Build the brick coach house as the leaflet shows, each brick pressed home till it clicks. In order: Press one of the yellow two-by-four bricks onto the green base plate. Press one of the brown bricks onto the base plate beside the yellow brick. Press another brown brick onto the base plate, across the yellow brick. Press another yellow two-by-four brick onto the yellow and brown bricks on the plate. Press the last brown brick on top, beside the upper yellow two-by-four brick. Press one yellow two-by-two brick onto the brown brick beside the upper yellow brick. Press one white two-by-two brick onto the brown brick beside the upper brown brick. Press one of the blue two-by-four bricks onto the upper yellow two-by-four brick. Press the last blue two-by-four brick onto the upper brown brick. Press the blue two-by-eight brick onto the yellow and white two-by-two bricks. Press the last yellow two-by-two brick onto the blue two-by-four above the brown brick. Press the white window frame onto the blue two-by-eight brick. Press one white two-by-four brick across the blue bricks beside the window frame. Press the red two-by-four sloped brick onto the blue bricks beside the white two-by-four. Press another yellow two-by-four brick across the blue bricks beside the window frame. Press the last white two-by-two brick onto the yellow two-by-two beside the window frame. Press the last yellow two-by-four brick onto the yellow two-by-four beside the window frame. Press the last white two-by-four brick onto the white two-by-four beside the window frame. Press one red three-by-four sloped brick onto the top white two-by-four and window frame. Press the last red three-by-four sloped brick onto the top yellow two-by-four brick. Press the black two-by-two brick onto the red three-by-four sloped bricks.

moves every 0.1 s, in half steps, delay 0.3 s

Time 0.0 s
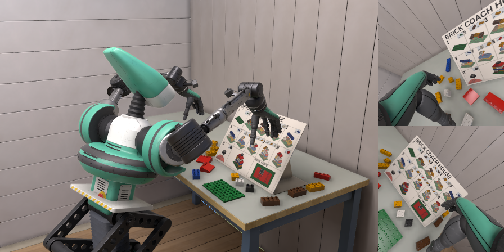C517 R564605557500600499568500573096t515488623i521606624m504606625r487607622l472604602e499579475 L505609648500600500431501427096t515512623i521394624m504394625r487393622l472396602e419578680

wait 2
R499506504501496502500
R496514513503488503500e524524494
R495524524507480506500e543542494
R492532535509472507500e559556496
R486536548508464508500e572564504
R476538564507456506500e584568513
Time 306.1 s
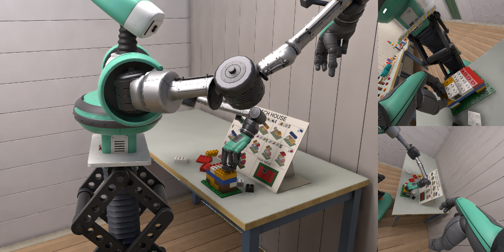C517 R589533485500600502507498600077t515501624i524593625m506592625r490540566l478539559e527536449 L540640568501600500589499545010t515466625i524442625m506441625r490460566l479461560e498581625

L503530503i500495502m500499501
L503536503
L503540503501500498500i501493503m501498502
L506502502500500500500m501497502
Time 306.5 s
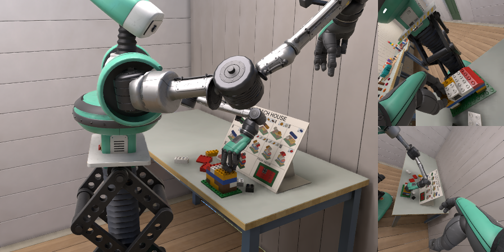C517 R588533485500600502507498600077t515501624i524593625m506592625r490540566l478539559e527536449 L539641568500600500589500545008t515466625i523444624m506442624r490460566l479461560e498581624

Li501491503
Li501491503m500496502
Li500499500m500499501
Li500501500
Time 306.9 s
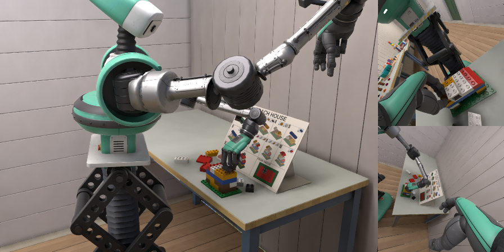C517 R588533485500600502507498600077t515501624i524593625m506592625r490540566l478539559e527536449 L539640568499600500589501545011t515466625i524441626m507441626r490460566l479461560e498581624

Li500502499
Li500501499
L501496502501500498500t500506500i500494499m500492501
L499484502t500511500i500487499m499484501
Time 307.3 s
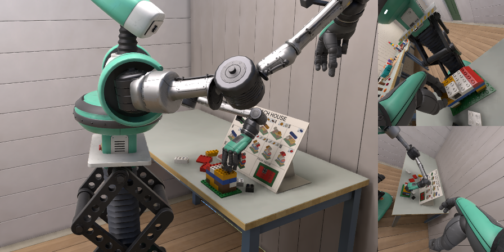C517 R589533485500600502507498600077t515501624i524593625m506592625r490540566l478539559e527536449 L540640568500600499589500545011t515466625i524439626m507441625r490460566l479461560e498581624

L501462502501498498500t500516499i500484499m499477499
L503440503501492498500t500518500i500484500m500482499
L513440512501474498500t500516500i500486500m500487499
L524456525500450500500m500494500
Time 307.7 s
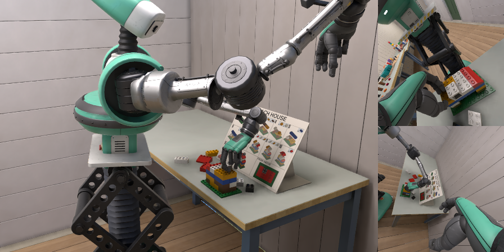C517 R589533485500600502507498600077t515501624i524593625m506592625r490540566l478539559e527536449 L540639568500600500589500545028t515473625i524431625m506431626r490460566l479461560e498581625

L526476539500430500500i500496500m500498500
L518490547500420500500e449496562
L519504545500418500500e443498561
L526514541501418498500
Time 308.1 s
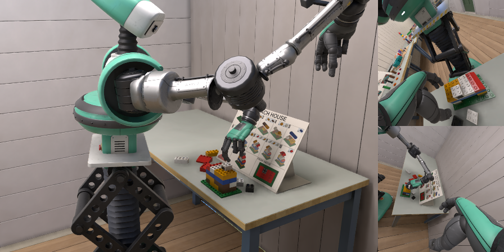C517 R589533485500600502507498600077t515501624i524593625m506592625r490540566l478539559e527536449 L543629572501600500576499564061t515491625i524415625m506414625r490460566l479461560e496578630

L527548529499434498500
L522580519499456498500
L512596510500476500500
L507588504500490500500
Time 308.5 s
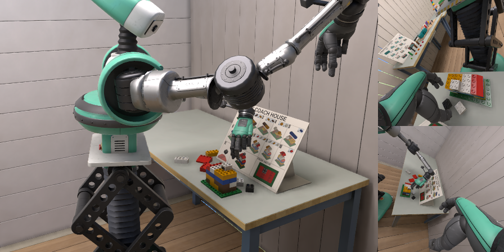C517 R589533485500600502507498600077t515501624i524593625m506592625r490540566l478539559e527536449 L548630580501600501530499595062t515492625i524415625m506415625r490460566l479461560e487578641

R500500500 L502564501
L500540500501500498500
L498520499
hold
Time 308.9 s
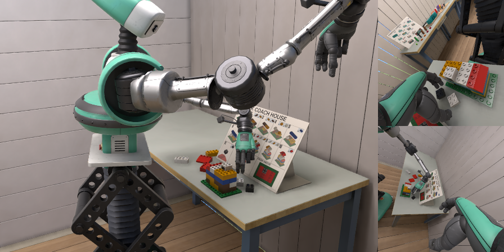C517 R589533485500600502507498600077t515501624i524593625m506592625r490540566l478539559e527536449 L551647582501600501515499599062t515492625i524415625m506415625r490460566l479461560e483584640

hold
L500498500500500500500
hold
hold
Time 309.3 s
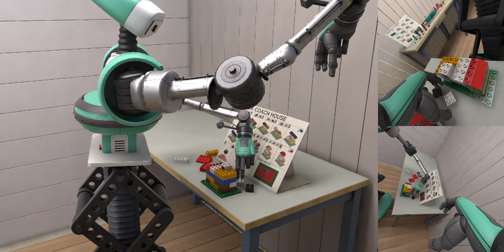C517 R589533485500600502507498600077t515501624i524593625m506592625r490540566l478539559e527536449 L550651582502600501515499599062t515492625i524415625m506415625r490460566l479461560e483586639

L500516500499500502500t500496500i500504500m500504500
L499534498498500501500t500490500i500510500m500509500
L499544498t500488500i500512500m500512500
L500538500t500489500i500512500m500512500
L500526500t500490500i500512500m500511500
L500516500500500500500t500490500i500511500m500511500e505500497
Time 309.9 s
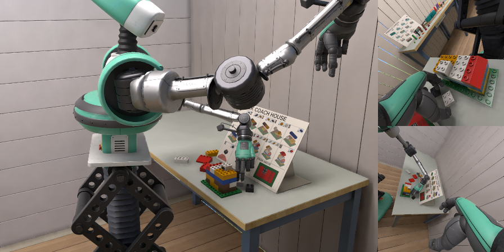C517 R589533485500600502507498600077t515501624i524593625m506592625r490540566l478539559e527536449 L550655582501600500515500599050t515486625i524421625m506421625r490460566l479461560e483587637

Lt500490500i500505500m500505500
L499502502t500494498i499504499m500502499l500500499
Lt502478493i498511497m500509496r500500498l500500498
Lt504465485i497519493m499517492r500500497l501500497
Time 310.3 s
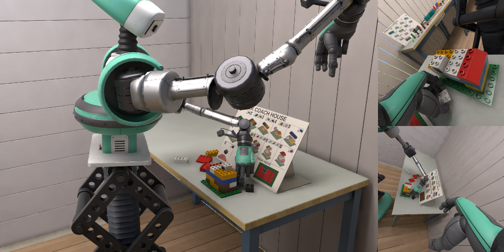C517 R589533485500600502507498600077t515501624i524593625m506592625r490540566l478539559e527536449 L551660582501600500515500599028t515476625i524433626m506433626r490460566l479461560e483589635

Lt505462483i497521492m499518492
Lt505462483m499519492r500500497l501499497
Li497521492r500500497
L500494500l500500498
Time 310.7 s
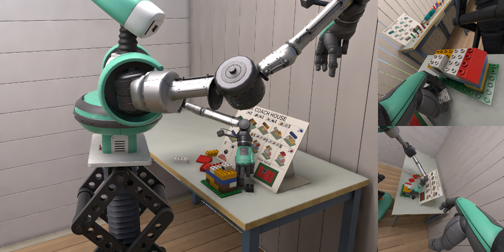C517 R589533485500600502507498600077t515501624i524593625m506592625r490540566l478539559e527536449 L550660582501600500515500599026t515474624i524433626m506433625r490460564l479461558e483588636

L500484500t504464484m500518492r500500497l500500498
L504468499500496500500t504466486i498520493m500517493l500500498
L513452499500488500500
L523436498500476500500t503468487i498518494m499516493r500499498l500499498
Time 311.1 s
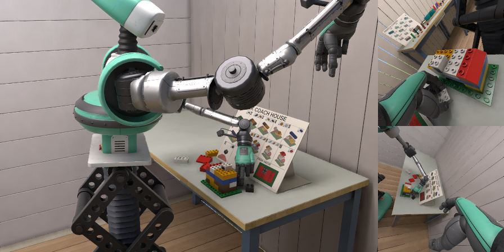C517 R589533485500600502507498600077t515501624i524593625m506592625r490540566l478539559e527536449 L550660582501600500515500599025t515473624i523433625m506433625r490460561l479460555e483588636

L534422499500462500500t503469488m499515494
L524410490500456500500i498517494r500499498
L498404479500460500500t503470488l500499499
L462408464500468500500r499499499e469468543
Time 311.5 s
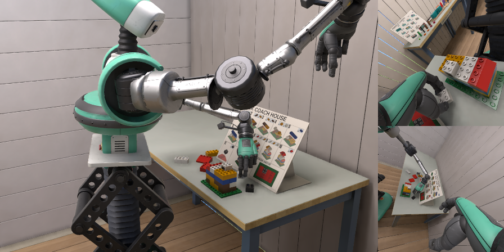C517 R589533485500600502507498600077t515501624i524593625m506592625r490540566l478539559e527536449 L554650582501600500504500600026t515474624i524434625m506433625r490459558l479460553e483586638

L434420454500476500500e463470544
L415444455500480500500
L406470465499476502500t504468487r500498499
L413494477499474502500
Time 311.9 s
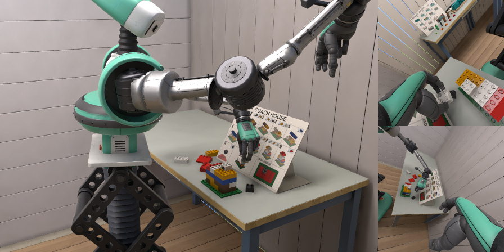C517 R589533485499600502507498600077t515501624i524593625m506592625r490540566l478539559e527536449 L551631577501600500478500598026t515474624i524434625m506433625r490458557l478458551e479580645

L426512489499474502500
L447520495498480501500
L469520500498488501500
L486514498
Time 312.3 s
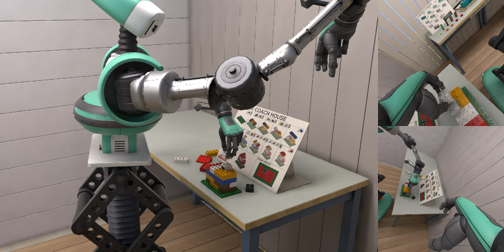C517 R589533485500600502507498600077t515501624i524593625m506592625r490540566l478539559e527536449 L534626571501600500463500593026t515474624i524434625m506433625r490457556l478458551e469577653

L496506499500498500500t504467487i497518494m499516493
L500502500
hold
hold
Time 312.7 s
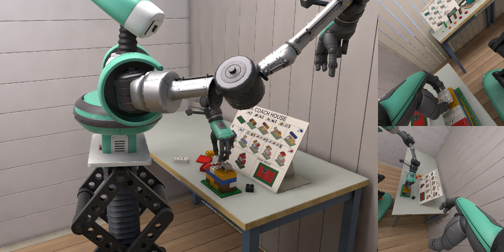C517 R589533485500600502507498600077t515501624i524593625m506592625r490540566l478539559e527536449 L528629570501600499456501590026t515474624i524434625m506433625r490457556l478458551e463576656

hold
L501512504500498500500
L502524507500496500500
L502530507
L501526502
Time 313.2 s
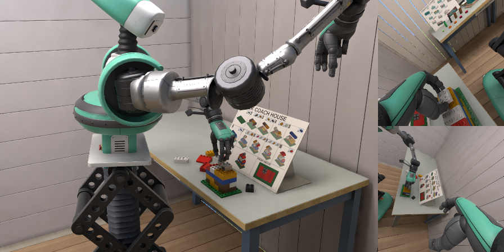C517 R589533485500600502507498600077t515501624i524593625m506592625r490540566l478539559e527536449 L528630570501600499455501589026t515474624i523434625m506433625r490457556l478458551e462577656

L501524502
L504522501
L504516501
L502508501
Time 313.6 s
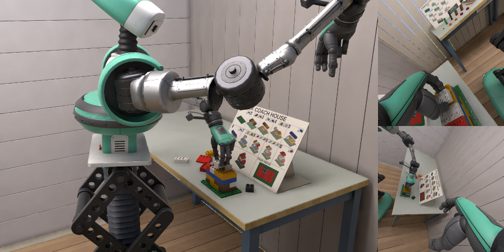C517 R589533485500600502507498600077t515501624i524593625m506592625r490540566l478539559e527536449 L529635572501600499454501589026t515474624i523434625m506433625r490457556l478458551e462578655

L500504500
L500504500
L500504500
hold
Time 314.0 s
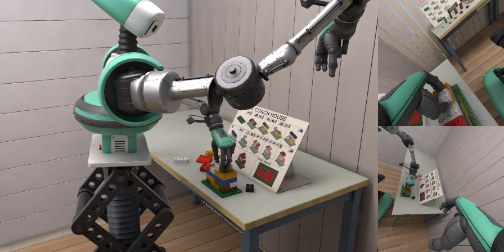C517 R589533485500600502507498600077t515501624i524593625m506592625r490540566l478539559e527536449 L529638572501600499454501589026t515474624i523434625m506433625r490457556l478458551e462579655

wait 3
L500504500
L500508500
L500512500
L500516500
L500518500
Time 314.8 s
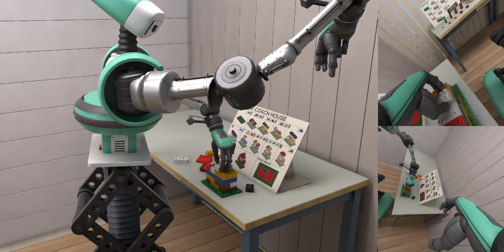C517 R589533485500600502507498600077t515501624i524593625m506592625r490540566l478539559e527536449 L530639572501600499454501589026t515474624i523434625m506433625r490457556l478458551e462579654

L499518502
L499520502t504465486i498519493
L499520502501500502500t504464485m500516493
Lt505463484
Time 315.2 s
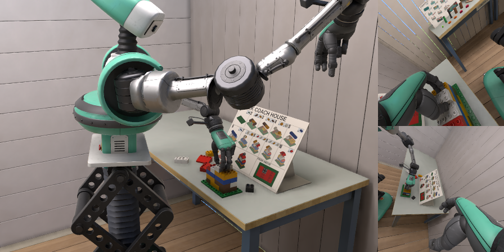C517 R589533485500600502507498600077t515501624i524593625m506592625r490540566l478539559e527536449 L530640572501600499454502589026t515474624i523434625m506434624r490457556l478458551e462580654

Lt505462484m499516494
Lt505461483i498519493
L498514501t503469489i499515496m499513496
L498508501t501489498i500505499m501505499
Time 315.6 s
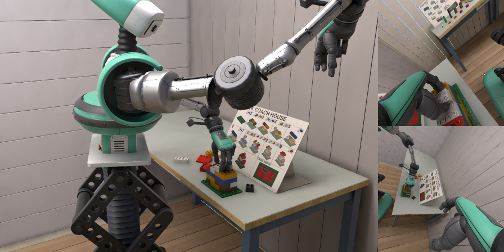C517 R589533485500600502507498600077t515501624i524593625m506592625r490540566l478539559e527536449 L530640571501600499454501589025t515475624i523435625m507435623r490457556l478458551e462580654

L498502501t500501500i500499500m501500500
L498500501t500501500m501499500
L499498502t500502500i499498500m500499500
L499496502t500502500i500498500m500498500
L499490502t500506500i500494500m500494500r500501501l500501501
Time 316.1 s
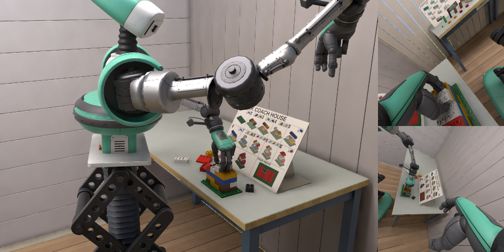C517 R589533485500600502507498600077t515501624i524593625m506592625r490540566l478539559e527536449 L530640571501600499454501589028t515476624i524434625m507434624r490457556l478458551e462580654

L500466500t500510500i500489500m500486500r500500503l500500503
L501442504500498500500t500513500i500484500m500483501r500501504l500501503
L503432528500484500500t500515500i500482500m500482501r500503505l501503504
L502438559500468500500t500516500i501482500m500482501r500502506l501502505
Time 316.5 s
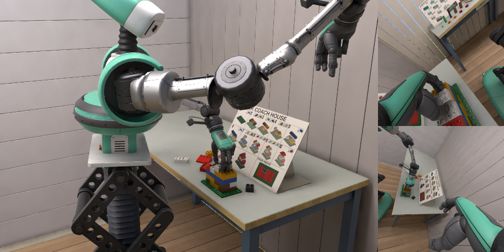C517 R589533485500600502507498600077t515501624i524593625m506592625r490540566l478539559e527536449 L529639572500600500454501589037t515481624i523429625m507429624r490457556l478459552e462579655

L504458588500454500500t500517500i500485501m500482500r500500504l500500503
L503476607500444500500t500513500i500488500r500499503l500499503
L503490615500438500500r500500502l500500502
L501496615500436500500
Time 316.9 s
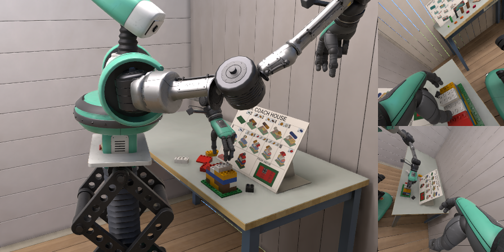C517 R589533485500600502507498600077t515501624i524593625m506592625r490540566l478539559e527536449 L530628577501600500445501583073t515496624i523409625m507409626r490460562l479461556e458574658

L496500611500436500500i500499500r500501501
L492500610500436500500
L486502608500434500500
L484502608502432501500
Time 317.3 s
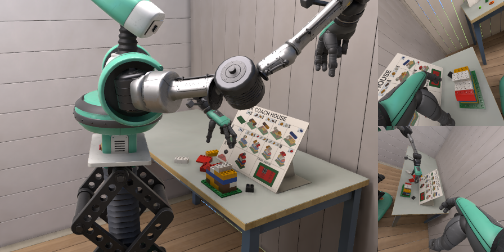C517 R589533485500600502507498600077t515501624i524593625m506592625r490540566l478539559e527536449 L531624599501600499416501555096t515509624i523397625m507396625r490459565l478461559e444561664

L480504607502432501500
L480506607500432500500
L481512611500436500500
L488518617500444500500
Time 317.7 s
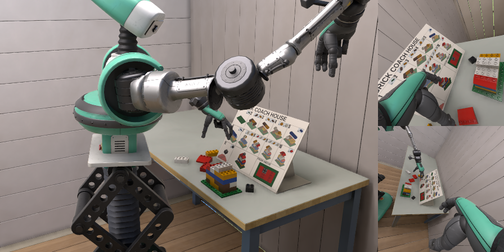C517 R589533485500600502507498600077t515501624i524593625m506592625r490540566l478539559e527536449 L528625621501600499401501513096t515509624i523398626m507396625r490460566l478461560e434549665

L502532619502464501500
L514546612
L519570586502500501500
L518584561500506500500
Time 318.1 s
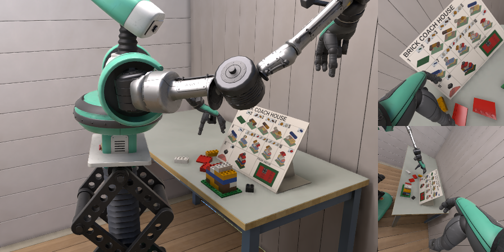C517 R589533485500600502507498600077t515501624i524593625m506592625r490540566l478539559e527536449 L525627643501600499405501470096t515509624i523398626m507396625r490460566l478461560e429541664

L510586530500508500500
L506572514
L501552502
L500532500
